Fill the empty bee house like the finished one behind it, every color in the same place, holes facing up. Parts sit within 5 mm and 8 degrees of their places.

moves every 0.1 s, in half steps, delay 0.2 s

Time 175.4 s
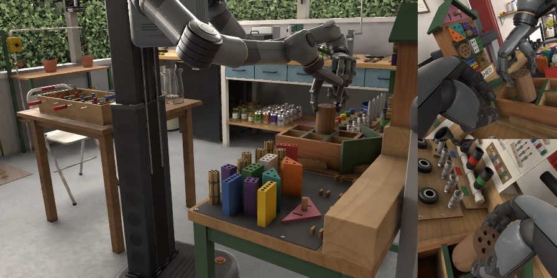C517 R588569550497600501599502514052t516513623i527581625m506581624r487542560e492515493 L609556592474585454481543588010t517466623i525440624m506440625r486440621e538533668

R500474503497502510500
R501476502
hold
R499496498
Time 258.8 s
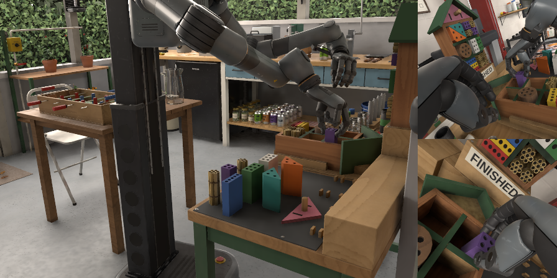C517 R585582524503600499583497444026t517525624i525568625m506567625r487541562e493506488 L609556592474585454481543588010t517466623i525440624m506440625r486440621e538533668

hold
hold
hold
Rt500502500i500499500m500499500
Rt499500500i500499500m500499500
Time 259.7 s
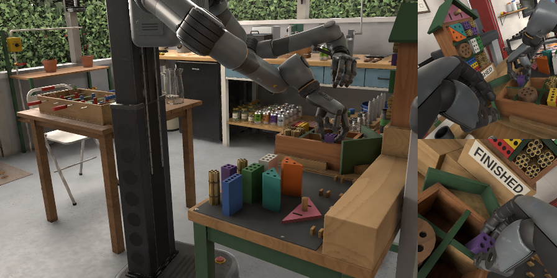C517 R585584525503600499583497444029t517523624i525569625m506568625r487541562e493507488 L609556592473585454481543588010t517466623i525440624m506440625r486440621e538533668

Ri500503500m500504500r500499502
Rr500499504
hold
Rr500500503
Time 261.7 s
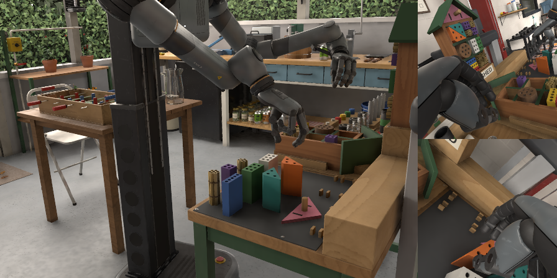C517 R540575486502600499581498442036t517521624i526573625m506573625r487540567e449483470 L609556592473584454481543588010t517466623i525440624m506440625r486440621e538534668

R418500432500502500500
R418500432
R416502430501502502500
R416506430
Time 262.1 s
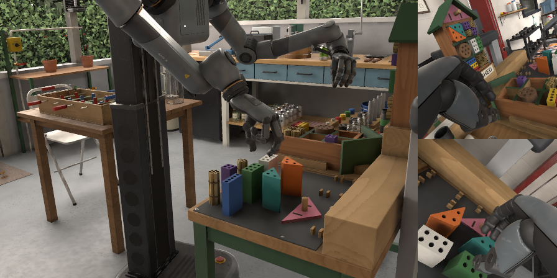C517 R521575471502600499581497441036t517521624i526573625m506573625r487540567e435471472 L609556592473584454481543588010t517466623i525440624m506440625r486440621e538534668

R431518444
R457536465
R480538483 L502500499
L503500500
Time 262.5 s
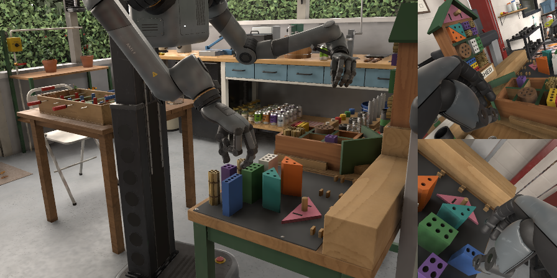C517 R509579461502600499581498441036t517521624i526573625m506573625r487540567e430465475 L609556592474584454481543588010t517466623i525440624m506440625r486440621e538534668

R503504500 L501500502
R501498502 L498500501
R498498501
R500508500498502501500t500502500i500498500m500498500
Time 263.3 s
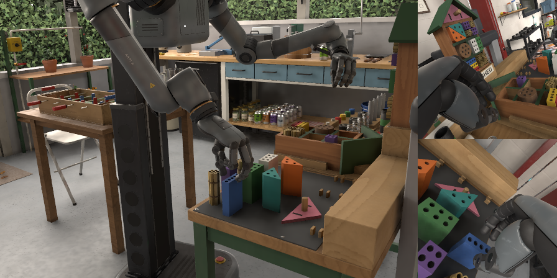C517 R509586460501600499580498440030t517524623i526570624m506570624r487540566e431470474 L609556592473585454481543588010t517466623i525440624m506440625r486440621e538534668

R500508500t500501500i500499500r500501500
Rt500503499i500497499m500497499r500501499
Rt500500501i500499500m500498500r500500501
Rt500499500r500500501
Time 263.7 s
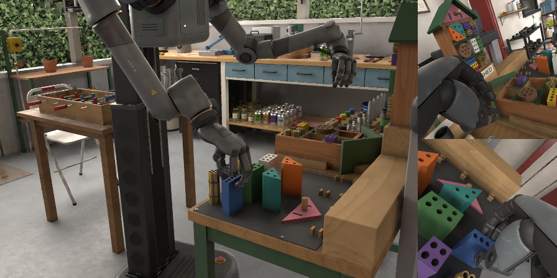C517 R509588460501600499580498440025t517527623i525567624m506568624r487541565e432472473 L609556592473585454481543588010t517466623i525440624m506440625r486440621e538533668

Rt500504500i500496500m500496500
Rt500505500m500495500
Ri500495500m500495500
Rt500504500i500496500m500495500
Rt500500499i500496500m500500501
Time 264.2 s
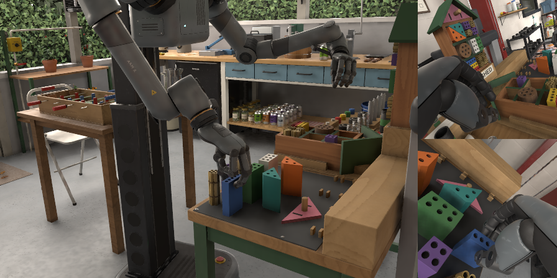C517 R509588460501600499580498440018t517530624i525564624m506564625r487541567e432472473 L609556592473585454481543588010t517466623i525440624m506440625r486440621e538533668

Rt500504499i500499500m500499500
Rt501506499m500499499r500500497
Rm500498499
R500490500i500498499m500497499r500500497
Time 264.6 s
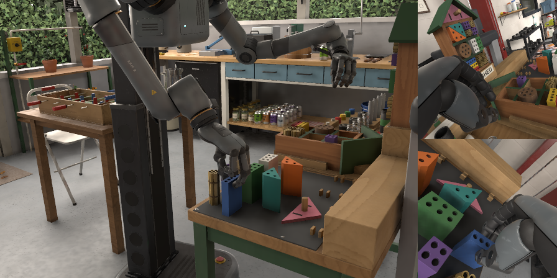C517 R509588460501600499580498440016t517530624i525563625m506563625r487541566e432472473 L609556592473585454481543588010t517466623i525440624m506440625r486440621e538533668

R500470500r500500498
R500442500t500504499r500501498
R500414500
R508402511
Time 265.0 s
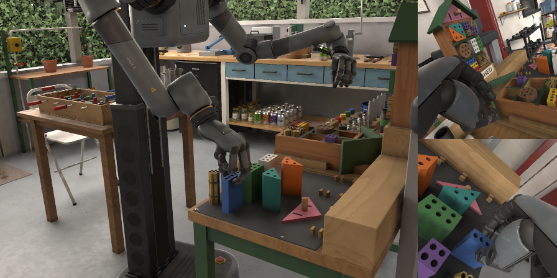C517 R509584460501600499580498440016t517530624i525563625m506563625r487541563e430467474 L609556592473585454481543588010t517466623i525440624m506440625r486440621e538533668

R522408531
R539434553
R553466573498500501500
R564486587 L501500502
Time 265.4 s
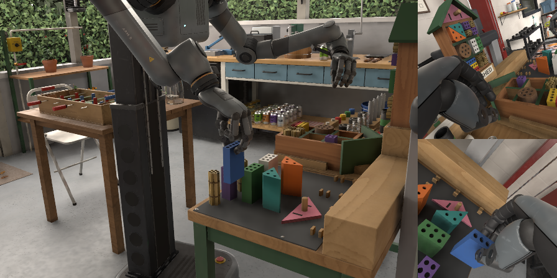C517 R513563467501600499580498440016t517530624i525563625m506562625r487542562e427455479 L609556592473584454481543588010t517466623i525440624m506440625r486440621e538533668

R565494589498500501500
R565496589498500501500 L500500500
R562496588498500501500 L499500498
R563494590498498501500e573574481
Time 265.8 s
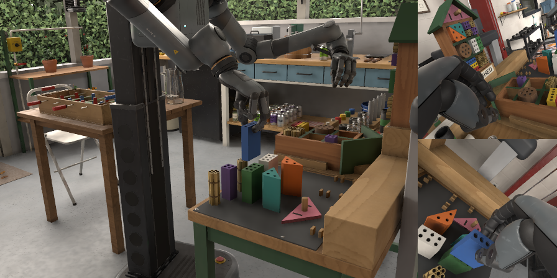C517 R527561486500600498579498439016t517530624i525563625m506562625r487542562e435467473 L609556592474585454481543588010t517466623i525440624m506440625r486440621e538533668

R562496588497500502500e585576485
R565496589e594576493
R565496589498500501500e600572504
R562496588e603564516
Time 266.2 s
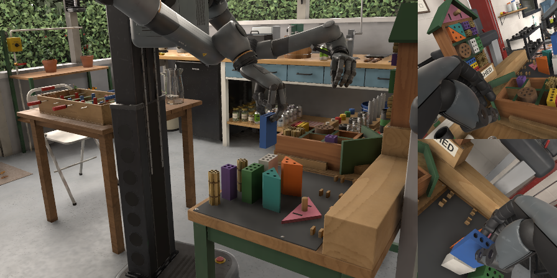C517 R541560506499600496580499439016t517530624i525563625m506562625r487542562e452484470 L609556592474585454481543588010t517466623i525440624m506440625r486440621e538534668

R562498588498500501500
R562496588 L500500500
R563496590497498500500
R563496590e602536554
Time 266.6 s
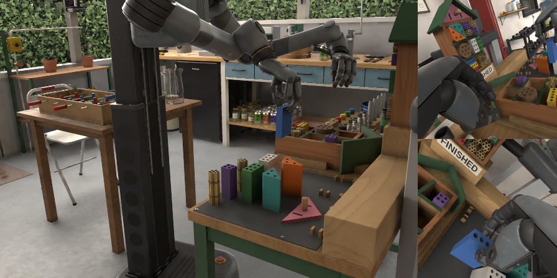C517 R554560525498600495579499439016t517530624i525563625m506562625r487542562e475497475 L609556592474585454481542588010t517466623i525440624m506440625r486440621e538533668

R563496590498500501500e599526561
R562494588e591520567
R563494590e583516573
R555500579
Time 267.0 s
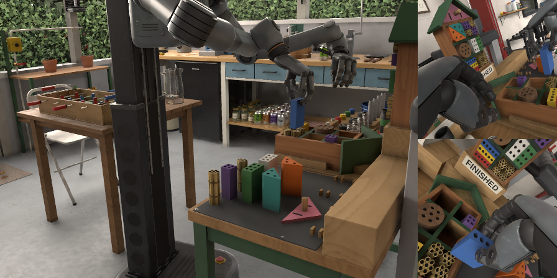C517 R568559544497600494580498439016t517530624i525563625m506562625r487542562e496504489 L609556592474585454481543588010t517466623i525440624m506440625r486440621e538533668

R541510559
R525514534
R509508513
R501502502
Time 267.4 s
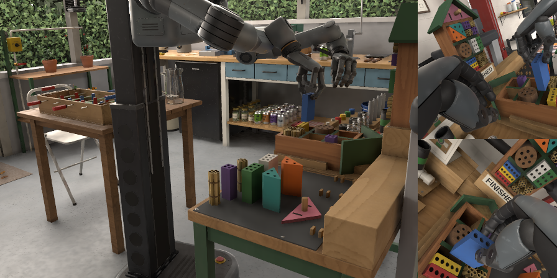C517 R578561558497600494580499440016t517530624i525563625m506562625r487542562e507507501 L609556592473585454481543588010t517466623i525440624m506440625r486440621e538533668

hold
hold
R500506500500498500500
R500514500498496501500
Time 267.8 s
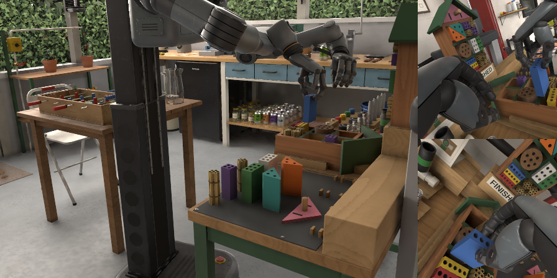C517 R578561558497600494580498440016t517530624i525563625m506562625r487542562e507507501 L609556592473585454481543588010t517466623i525440624m506440625r486440621e538533668

R500518500498496501500
R500516500
R498516501 L500500503
R495516504
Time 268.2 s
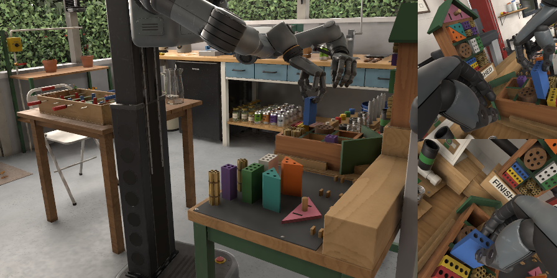C517 R578564558497600493581498441016t517530624i525563625m506562625r487542562e507508502 L609556592473585454481543588010t517466623i525440624m506440625r486440621e538533668

R495514504
R498512501
R501508502
R501504502
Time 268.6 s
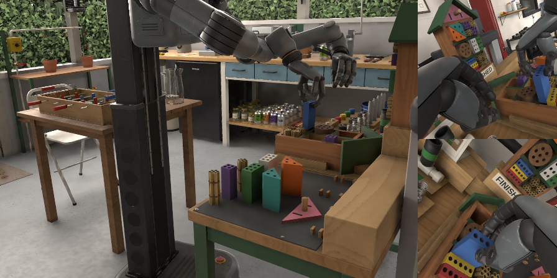C517 R577567559497600493581498441016t517530624i525563625m506562625r487542562e506509502 L609556593473584454481543588010t517466623i525440624m506440625r486440621e538533668

R499506498503500498500e497496492 L500498497
R496508495506500495500
R496506495 L499500498
R498502497502500499500
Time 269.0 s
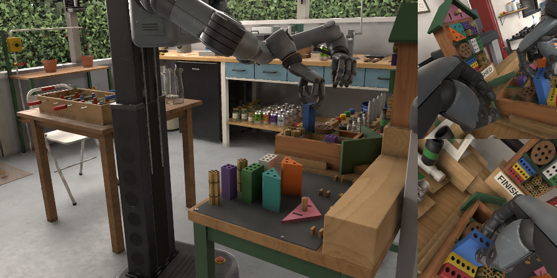C517 R577569559499600495581498441016t517530624i525563625m506562625r487542562e506509501 L609556592473584454481543588010t517466623i525440624m506440625r486440621e538533668

hold
hold
R499514498503500498500
R498530494506500498500
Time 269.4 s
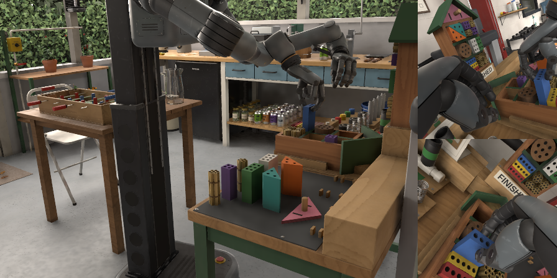C517 R577569558499600496581498441016t517530624i525563625m506562625r487542562e505509501 L609556592473585454481543588010t517466623i525440624m506440625r486440621e538533668

R498540494
R499542496502500499500
R500534500
R498522501
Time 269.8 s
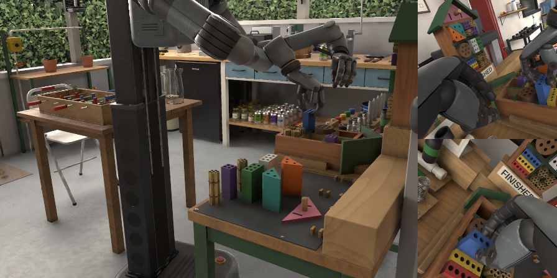C517 R577577557500600499581499441016t517530624i525563625m506562625r487542562e503513501 L609556592473585454481543588010t517466623i525440624m506440625r486440621e538533668

R498510501
hold
R500500500
hold
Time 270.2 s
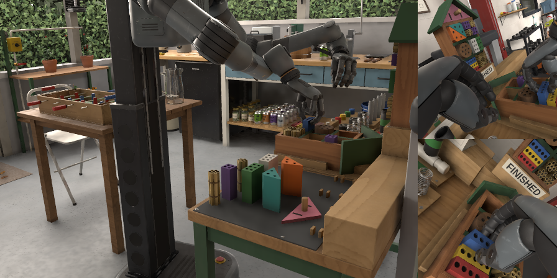C517 R577580558501600499581499441016t517530624i525563625m506562625r487542562e502514501 L609556592473585454481543588010t517466623i525440624m506440625r486440621e538533668

Rt500503499i500499500m500498499
Rt500501500m500499500
Rt500499500i500501500m500501500
Rt500499500i500501500m500502500
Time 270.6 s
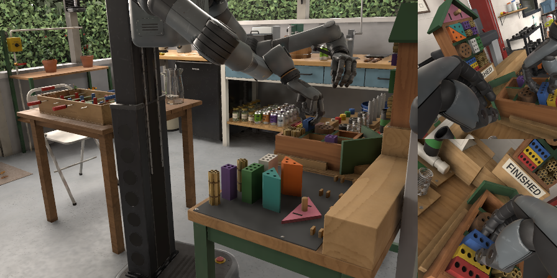C517 R577580558501600499581499441016t517530624i525563625m506562625r487542562e502514502 L609556592473585454481543588010t517466623i525440624m506440625r486440621e538533668

Rt500498500i500502500m500502500
Rt500498500i500503500m500503500
Rt500494500i501506500m500506500r500499502
Ri501506500m500506500r500499503
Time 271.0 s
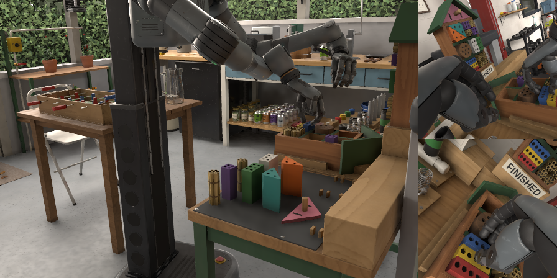C517 R577580558501600499581499441021t517528624i525565625m506565625r487542562e502514502 L609556592473585454481543588010t517466623i525440624m506440625r486440621e538533668

Rr500499504
hold
Rr500500502
hold
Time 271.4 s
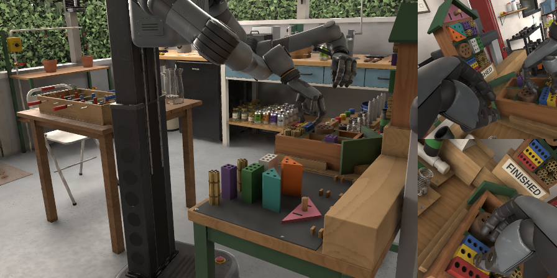C517 R577580558501600499581499441032t517523624i526571625m506571625r487540565e502514502 L609556592473585454481543588010t517466623i525440624m506440625r486440621e538533668

hold
R500498500
R499494498
R489476488e497484482
R477464475
R456472453
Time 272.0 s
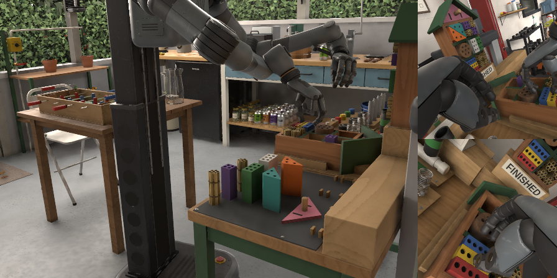C517 R576578557501600499581499441032t517523624i526571625m506571625r487540567e502513500 L609556592473584454481543588010t517466623i525440624m506440625r486440621e538533668

R437490435
R430498425e430478435
R430502425e425472438
R431502426e423470445
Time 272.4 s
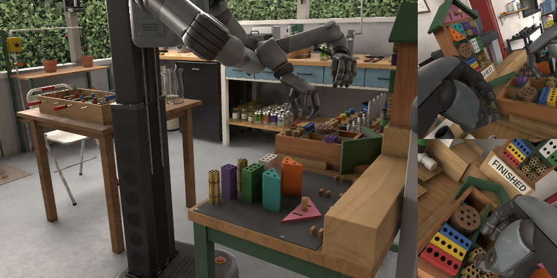C517 R564574544501600499581498442032t517523624i526571625m506571625r487540567e490509487 L609556592473584454481543588010t517466623i525440624m506440625r486440621e538533668

R431502426e419464450
R431502426e414462457
R431500426e414456464 L498498501
R430502428e412452471
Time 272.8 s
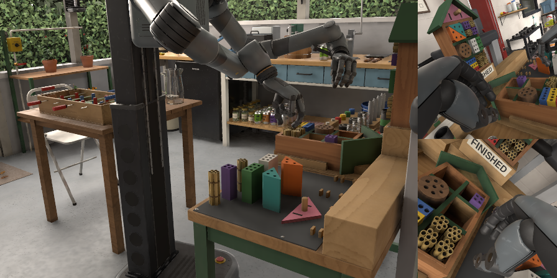C517 R551574529501600499581498442032t517523624i526571625m506571625r487540567e472501476 L609556592473584454481543588010t517466623i525440624m506440625r486440621e538533668

R431502426e413442477
R431502426500502500500
R431500426
R431500426
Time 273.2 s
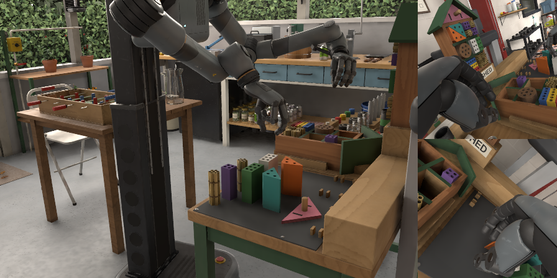C517 R534575511501600499581498441032t517523624i526571625m506571625r487540567e453489470 L609556592473584454481543588010t517466623i525440624m506440625r486440621e538533668

R430502425
R431502426
R431502426
R431502426
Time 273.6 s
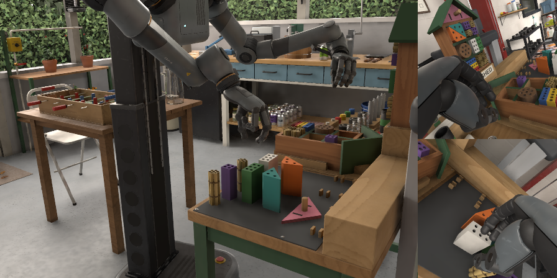C517 R519575495501600499581498441032t517523624i526571625m506571625r487540567e437474472 L609556592473584454481543588010t517466623i525440624m506440625r486440621e538533668

R431502426
R431504426
R436512430
R455528452
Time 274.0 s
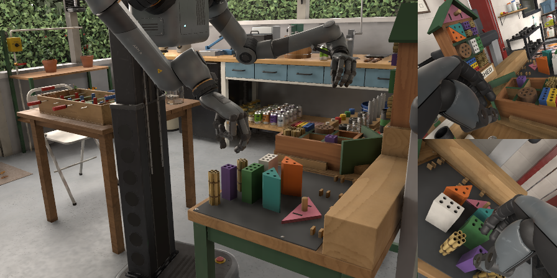C517 R506575481501600498581498441032t517523624i526571625m506571625r487540567e428461477 L609556592473584454481543588010t517466623i525440624m506440625r486440621e538533668

R477540475
R493530490 L502502499
R499510498
R500500500500500500500
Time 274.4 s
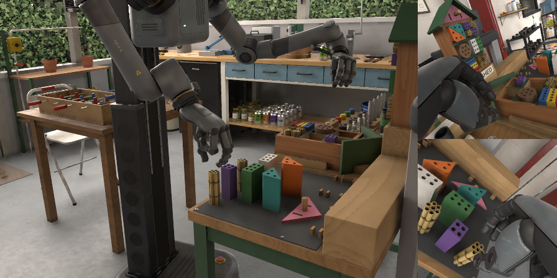C517 R498582472501600499581499441032t517523624i526571625m506571625r487540567e427462476 L609556592474585454481543588010t517466623i525440624m506440625r486440621e538533668

hold
hold
R501514502
R503528500
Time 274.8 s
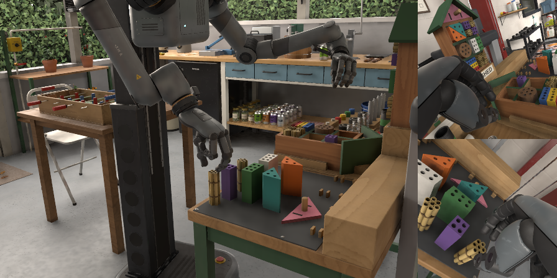C517 R498582471501600499581499441032t517523624i526571625m506571625r487540567e427462476 L609556592473585454481543588010t517466623i525440624m506440625r486440621e538533668

R500530500
R500524500500498500500
R500512500
R500504500
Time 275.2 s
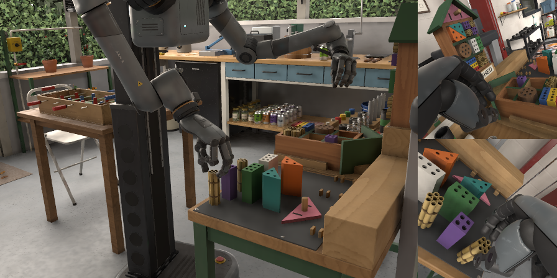C517 R498588471501600499581499442032t517523624i526571625m506571625r487540567e429467475 L609556592473585454481543588010t517466623i525440624m506440625r486440621e538533668

hold
hold
Rt500504500i500497500m500496500
Rt500506500i499495500m500494500
Rt500506500i499495500m500494500
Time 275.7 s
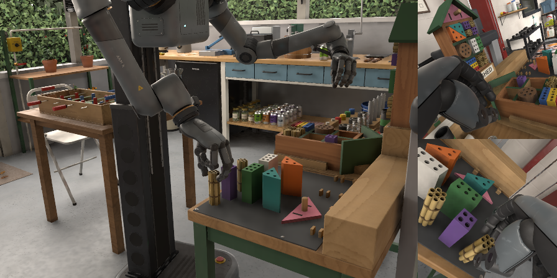C517 R498588471501600499582499442028t517525624i526570625m506569625r487540567e429468475 L609556592473585454481543588010t517466623i525440624m506440625r486440621e538533668

Rt500505500i499494500m500494500
Rt500502499i500499499m500498499
Rt501506498i500498499m500498498r500500499
Rr500500497
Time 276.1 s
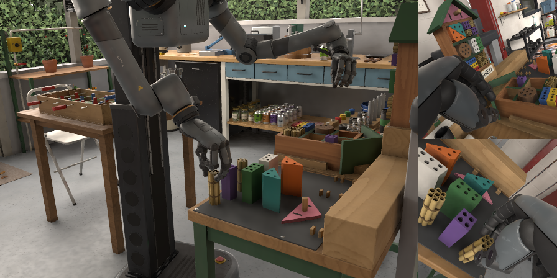C517 R498588471501600499582499442023t517526624i525566625m506565625r487540567e429468475 L609556592473585454481543588010t517466623i525440624m506440625r486440621e538533668

hold
R500496500t500504499r500500497
R500480500
R500460500
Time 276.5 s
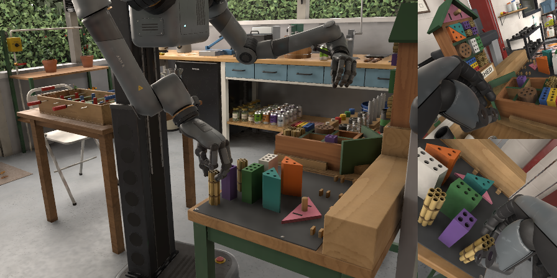C517 R498588471501600499582499442022t517528624i525567625m506566624r487540563e429467475 L609556592473585454481543588010t517466623i525440624m506440625r486440621e538533668

R500434500
R502412503
R514408509r500501499
R533418521
